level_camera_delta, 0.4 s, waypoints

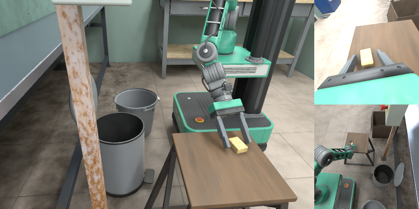R 283 469 575, 24 65 -72, -95 0 -32, 72. Camera 945, 2 50 87, 100 -3 0

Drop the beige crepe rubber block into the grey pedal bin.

R501501499500500500460
